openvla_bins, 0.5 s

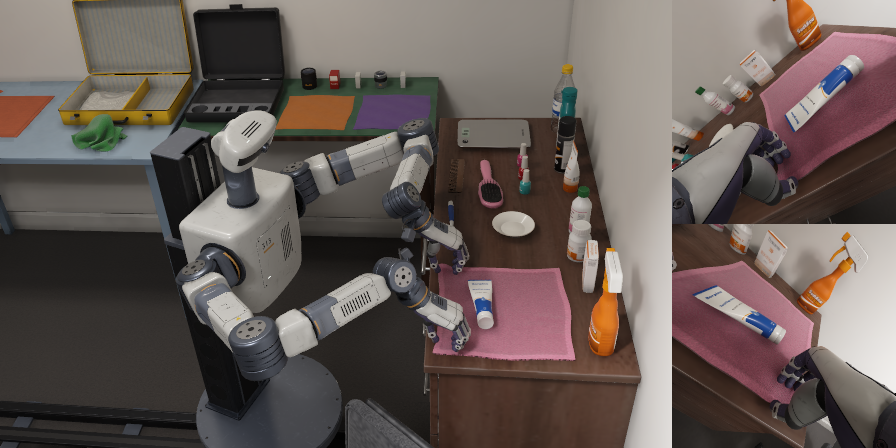R 242 252 1683, 9 80 59, 99 0 -14, 26, tips 16 27 124, 21 67 126, 4 68 125, -12 68 122, -28 70 109. L 273 109 1871, 9 80 59, -99 0 14, 27, tips 15 -26 124, 21 -69 125, 4 -68 126, -13 -68 121, -28 -69 109. Base. Camera 1240, -8 -80 -60

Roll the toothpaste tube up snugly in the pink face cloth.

128 129 128 128 128 128 27 128 133 128 128 121 128 128 122 128 128 121 128 128 121 128 128 128 128 128 128 128 29 128 123 128 128 134 128 128 135 128 128 134 128 128 134 128 128 128 128
